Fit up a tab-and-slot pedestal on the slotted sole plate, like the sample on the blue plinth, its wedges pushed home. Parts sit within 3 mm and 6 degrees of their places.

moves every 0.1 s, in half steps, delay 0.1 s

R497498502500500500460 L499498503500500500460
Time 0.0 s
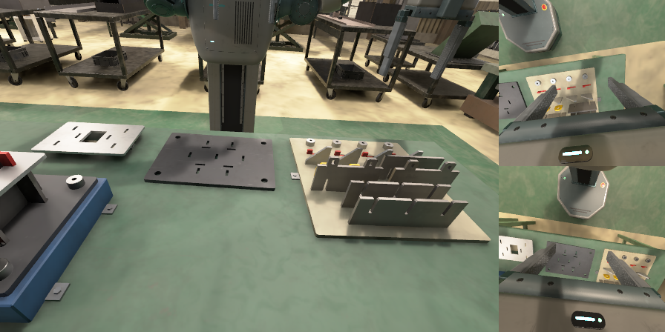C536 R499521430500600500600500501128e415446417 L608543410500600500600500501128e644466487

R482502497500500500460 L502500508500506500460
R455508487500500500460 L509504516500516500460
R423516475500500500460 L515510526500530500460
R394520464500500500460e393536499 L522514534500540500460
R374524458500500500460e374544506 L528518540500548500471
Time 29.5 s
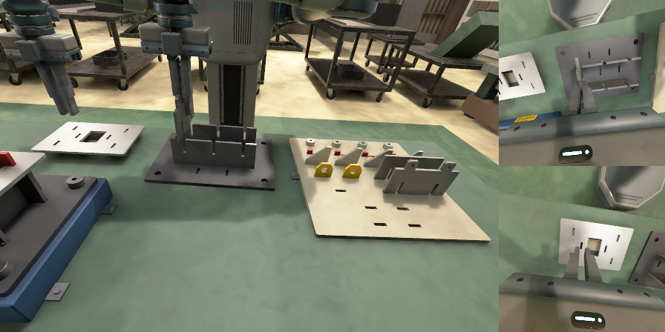C536 R393573392500600500600500500013e333501452 L468564382500600500600500496006e552500396

L504520502e495510499
L504528502e499514498
L503532501e499518498
L501534502500500500500e499522498
L501534502
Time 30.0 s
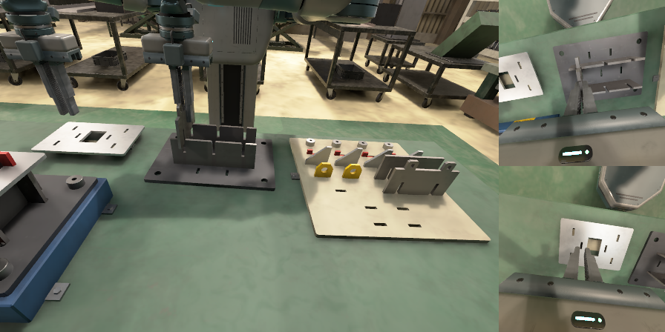C536 R393573392500600500600500500013e333501452 L468570382500600500600500496006e552503395

L502532503
L502532503
L502532503
L501532502499500503500
L501530502500500504500
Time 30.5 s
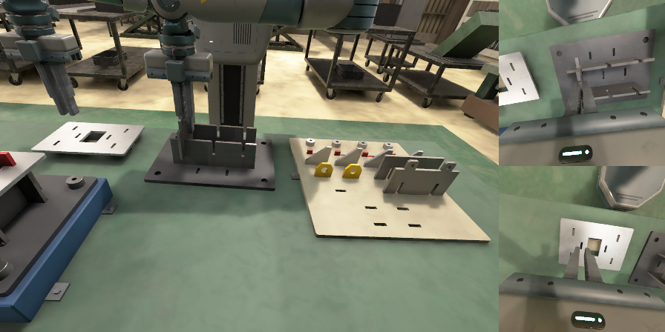C536 R393573392500600500600500500013e333501452 L468578382500600500600500496006e552508395

L501526502
L502520503500500504500
L501512502
L502506503
L502502503500502500500
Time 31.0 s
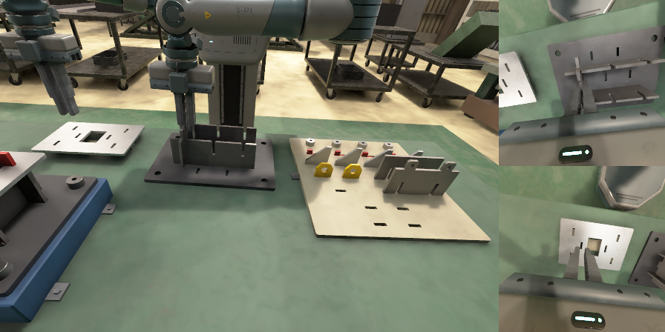C536 R393573392500600500600500500013e333501452 L468582382498600500600502497006e554511395

L502500503500502496500
hold
L502500503500500493500
L504502502500500493500
L504502502499500491500
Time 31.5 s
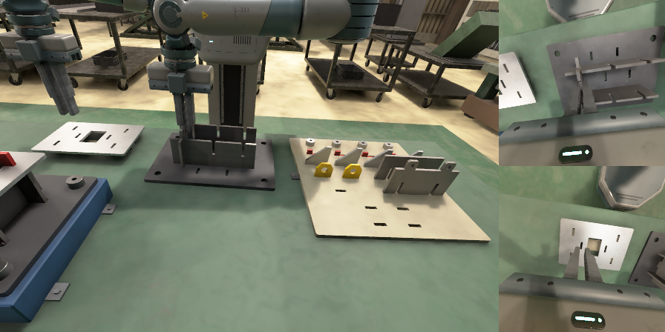C536 R393573392500600500600500500013e333501452 L468582382500600500600500496006e552510395

L504502502500500496500
L501498502500500500500
L501498502499500503500
L501500502500500504500
L501502502
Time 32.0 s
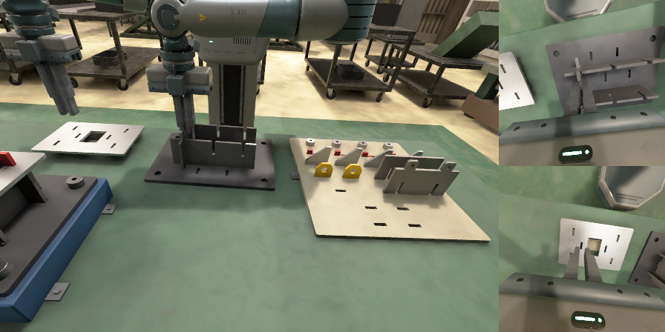C536 R393573392500600500600500500013e333501452 L468584382501600500600499496006e552511395

L502502503
L502502503500500500500
hold
hold
L501500502500500500512
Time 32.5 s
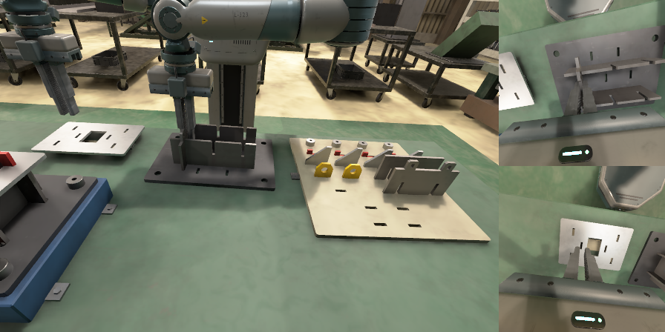C536 R393573392500600500600500500013e333501452 L468584382500600500600500496006e552512395

hold
hold
hold
L504494502
L504472502
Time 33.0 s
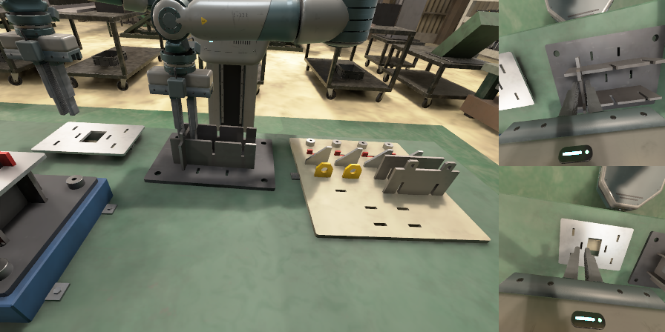C536 R393573392500600500600500500013e333501452 L468584382500600500600500496018e552512395

L504440502
L505404501e497440502
L512382500500504500500e507424505
L540382498500512500500e530426508
L570396494500524500510e562446511
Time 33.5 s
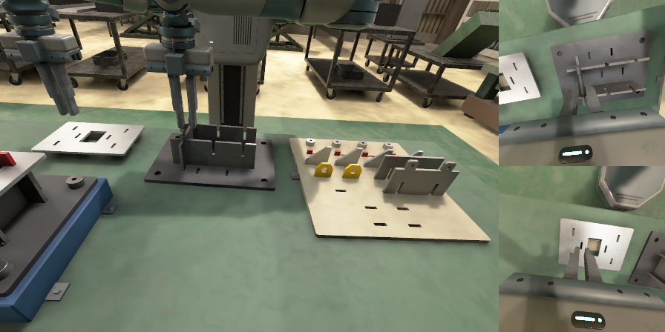C536 R393573392500600500600500500013e333501452 L470568382500600500600500494018e554501396

L605430490500534500500e591470514
L628458486500542500500e610486519
L643484487500544500500e623502526
L647496487500546500500
L647504487500548500500
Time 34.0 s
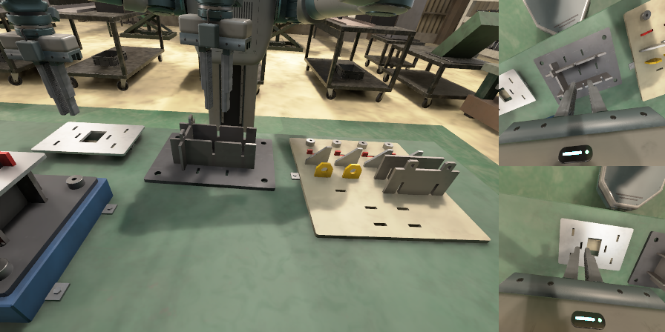C536 R393573392500600500600500500013e333501452 L493560379500600500595500469028e575498400

L647506487502548499500
L647508487501548497500
L649508486501548497500
L649508486499548498500e612516558
L649508486500548500500e604514560
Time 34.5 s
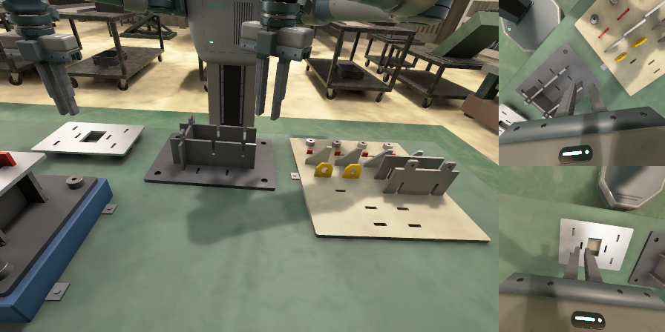C536 R393573392500600500600500500013e333501452 L521561375500600500580500440028e599502409

L649508486500548500500e599514563
L649508486500548500500e594516566
L649508486500548500500e587516567
L649508486499548498500e581512569
L649508486499548498500
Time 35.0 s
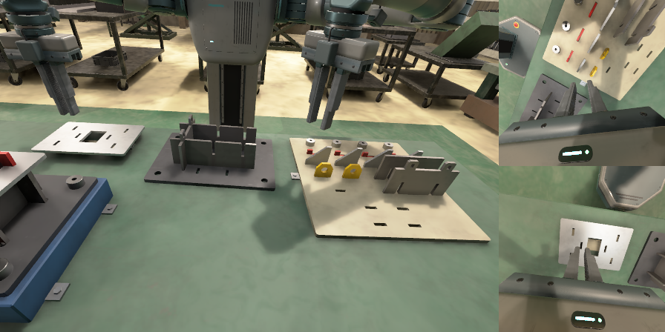C536 R393573392500600500600500500013e333501452 L550563372499600500557500418028e618505422

L649508486499548498500
L647508487499548498500
L646508485500548500500
L646510485500548500500
L646514485500548500500
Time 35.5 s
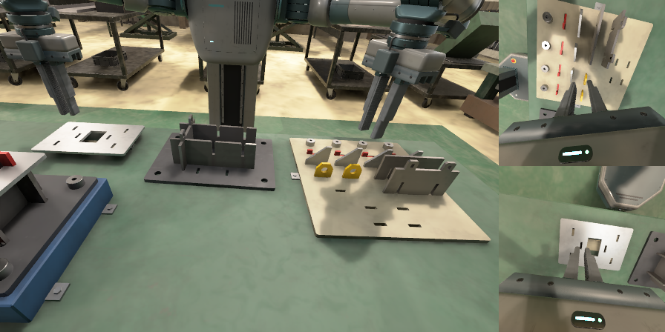C536 R393573392500600500600500500013e333501452 L578565368499600500528500404028e631508435

L640528486499546498500e536512546
Re503502494 L627544489499542498500e528514540
L595568493499532498500
L562584496499522498500
L531584498
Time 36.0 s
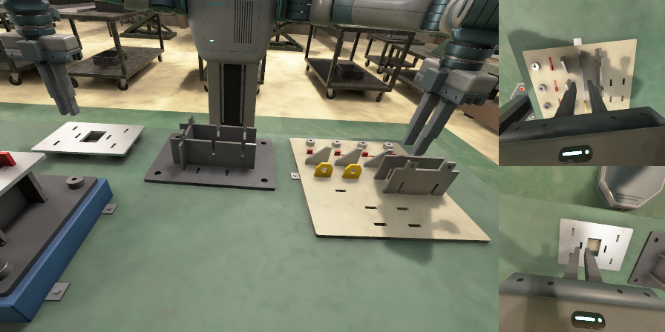C536 R393573392500600500600500500013e333501452 L600575366499600501503501400028e637511442

L512570500
L504546502
hold
L499508503
hold
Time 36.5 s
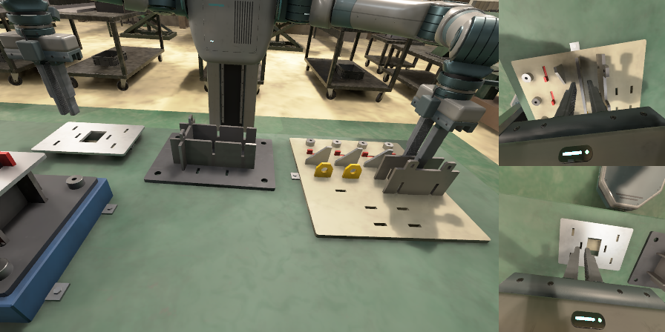C536 R393573392500600500600500500013e333501452 L602584365500600500500500400028e637515443

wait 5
L498496501
hold
hold
L498498501500500500472
hold
hold
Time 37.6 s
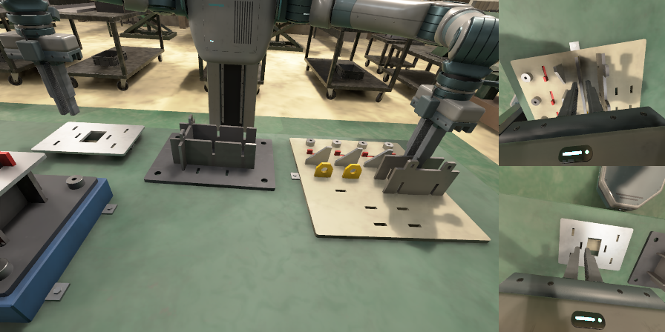C536 R393573392500600500600500500013e333501452 L602584365500600500500500400005e637515443

hold
L499482503
L499456503
L486426504500494500500
L460404507500484500500
Re502500496 L426406513500472500500e481462472
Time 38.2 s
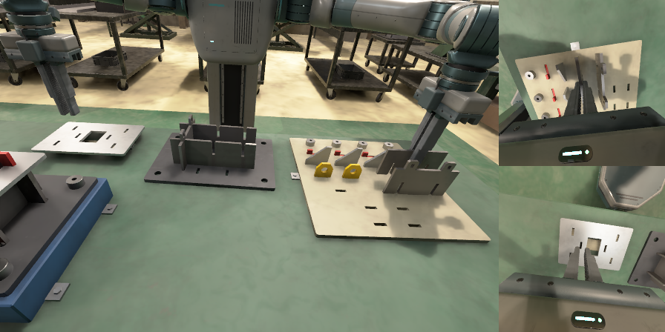C536 R394573392500600500600500500013e333501452 L600576366500600500503500400006e637512442

L395422514499462498500e474468462
L374446518500454500500e467476455
L363466519500450500500e457482446
L361476520500448500500
L360482521500448500500
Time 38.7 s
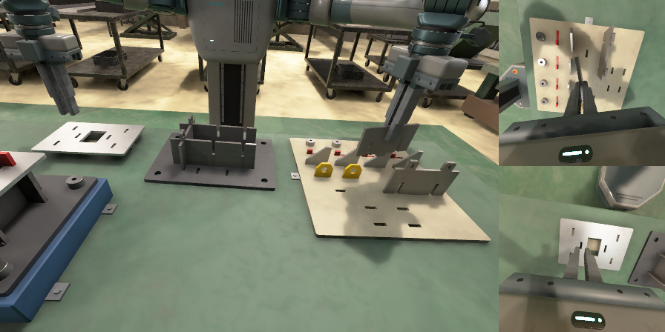C536 R393573392500600500600500500013e333502452 L577566368500600500532500405006e630507434

L360480521500446500500
L360482521500446500500
L360484521501446502500
L360484521499448503500e427482434
L360484521498448501500
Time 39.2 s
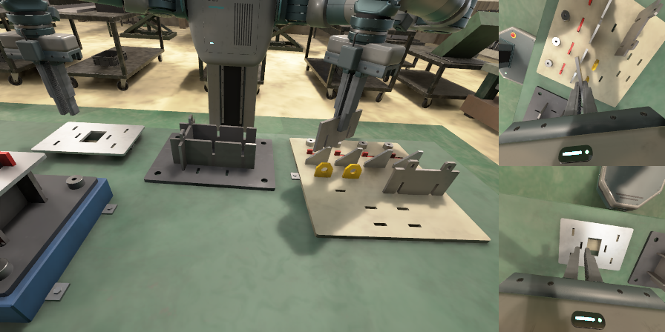C536 R393573392500600500600500500013e333502452 L550563372500600500563500423006e618505422

L361482523498448501500
L361482523500446500500
L360484521501446502500
L361484520501446502500
L361484520500448500500
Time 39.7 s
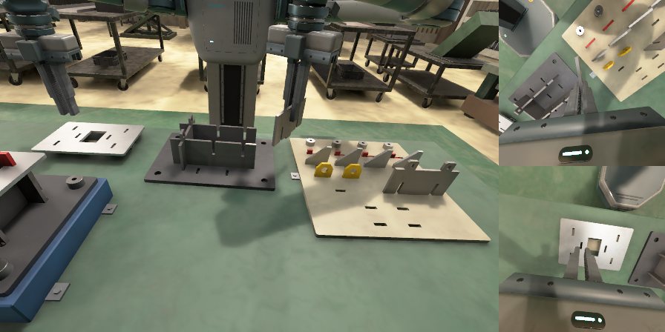C536 R393573392500600500600500500013e333501452 L523561376500600500586500450006e600502409

L361484520498448501500e387478448
L361484520498448501500
L364488521498448501500
L371496521500450500500
L393510518500458500500
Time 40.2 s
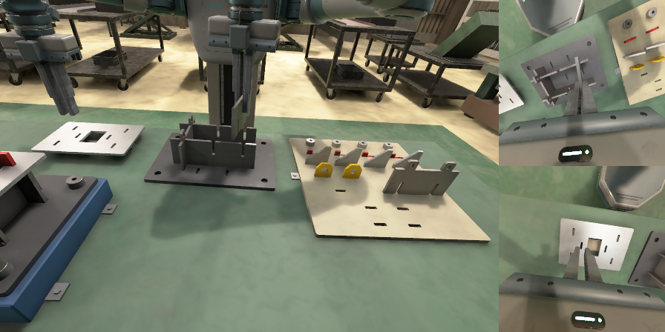C536 R393573392500600500600500500013e333501452 L496559379501600500598499482006e577498400

L423526515499470503500
L455530510499482503500
L478520506
hold
L499500503500498500500
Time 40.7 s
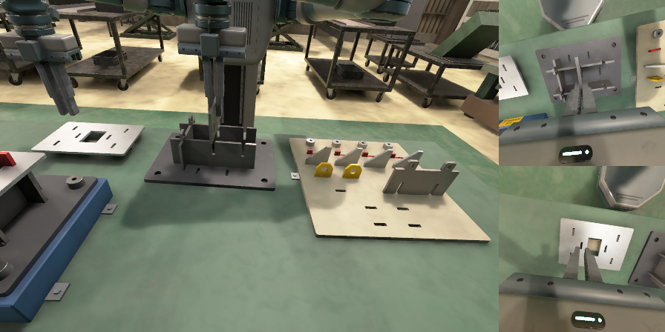C536 R393573392500600500600500500013e333501452 L485564381500600500600500496006e569500398

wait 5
L504494502
hold
hold
L504504502
L504512502
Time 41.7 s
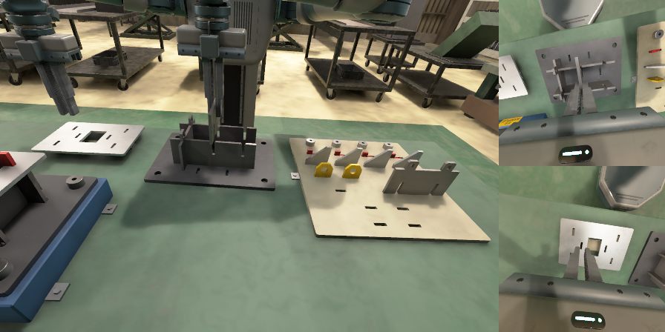C536 R393573392500600500600500500013e333501452 L485564381500600500600500496006e569501398

L504522502
L504528502
L504532502
L503534501e499520498
L501534502e502518499
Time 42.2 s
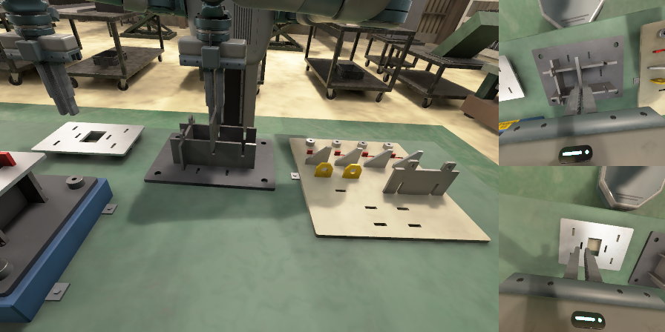C536 R393573392500600500600500500013e333501452 L486570381500600500600500497006e569504397

L502534503
L502534503498500501500
L502534503
L501532502499500503500
L504532502499500503500
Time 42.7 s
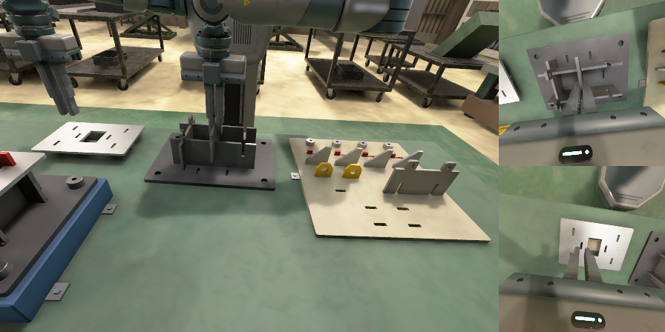C536 R393573392500600500600500500013e333501452 L486578381500600500600500496006e569508397

L503526501500500504500
L504520502
L504514502
L504508502
hold
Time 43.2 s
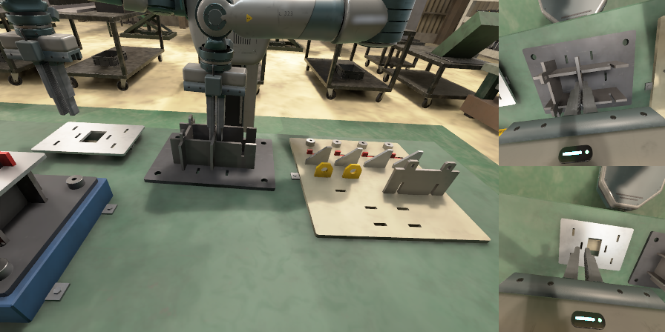C536 R393573392500600500600500500013e333501452 L486582381498600500600502496006e571512397

L504502502501500497500
L504502502499500494500
L504502502499500491500
L504502502499500491500
L505504501499500491500
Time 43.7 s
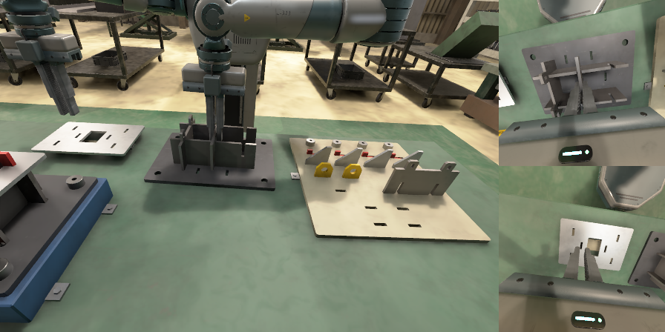C536 R393573392500600500600500500013e333501452 L486582381500600500600500496006e569511397

L504504502500500496500
L504498502500500500500
L504498502499500503500
L504500502500500504500
L504502502499500503500
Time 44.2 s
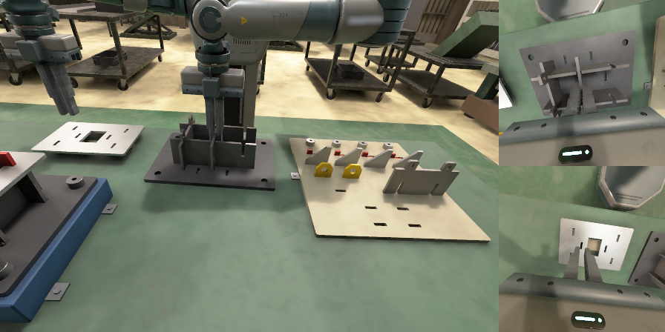C536 R393573392500600500600500500013e333501452 L486583381500600500600500496006e569512397

L503504501
hold
hold
hold
L504502502499500498512
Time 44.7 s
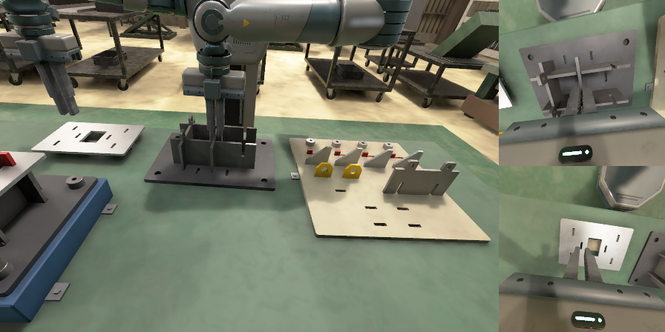C536 R393573392500600500600500500013e333501452 L486584381500600500600500496006e569513397

hold
hold
hold
L501482502
L501454502
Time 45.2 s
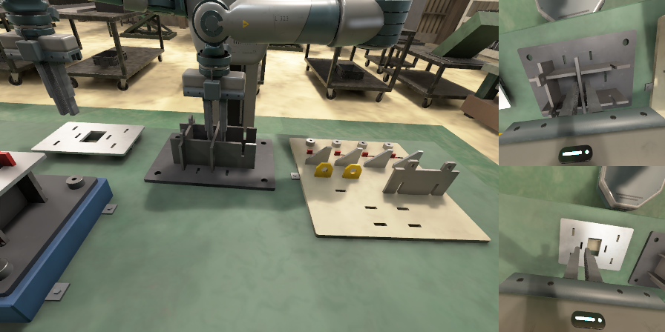C536 R393573392500600500600500500013e333501452 L486584381501600500600499496018e569512397

L505426501500502500500
L513410499500506500500e512444505
L540412493500514500510
L576422484500528500500
L609442476501540502500
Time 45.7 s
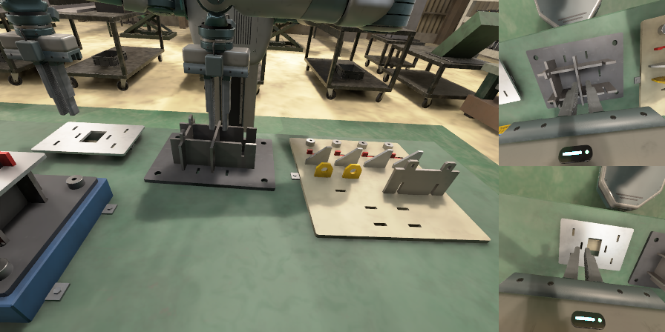C536 R393573392500600500600500500013e333501452 L490569380500600499599500490028e573503398

L630460473501548502500
L638472471500550500500
L641480472500552500500
L641484469499552498500e599502547
L641486469500552500500e596502551
